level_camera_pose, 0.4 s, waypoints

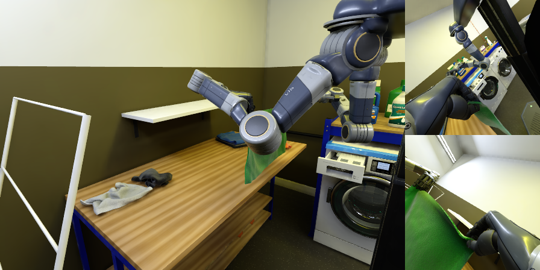R 458 173 1123, -77 63 1, -63 -77 2, 1, tips 12 36 125, 21 52 126, 4 52 128, -13 47 121, -28 49 109. L 175 168 801, 40 91 14, -86 42 -29, 0, tips 16 -37 125, 22 -53 126, 4 -51 126, -13 -50 123, -28 -49 110. Base. Camera 1354, -1 28 96, 100 3 0
R614543531423563501437423502001t500500500i500500500m500500500r500500500l500500500 L544542450540591514414542471000t500500500i500500500m500500500r500500500l500500500 B500500500

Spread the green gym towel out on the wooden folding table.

R614543531423564501436423502000t506531486i498481492m501487492r500500501 L543542450540591514415542470000t502468485i496521491m501509495r501503499l500501500 B476463501
